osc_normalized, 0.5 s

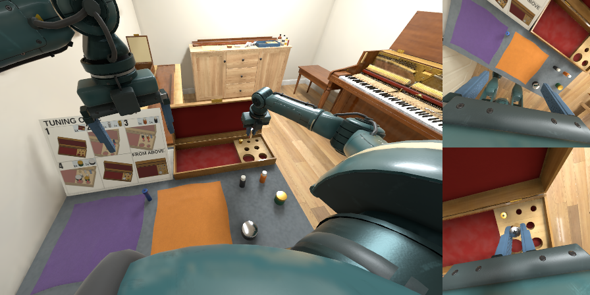R 552 -458 113, 25 -9 -97, -31 -95 1, 18. L 416 -28 371, 0 0 -100, 0 -100 0, 110. Base. Camera 101 -41 594, 63 -36 -69, -50 -87 0

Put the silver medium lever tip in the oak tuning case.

[0.133, -0.099, -0.252, 0.001, -0.014, 0.001, 0.78, 0.000, 0.000, 0.000, 0.000, 0.000, 0.000, -1.00, 0.000, 0.000, 0.000]
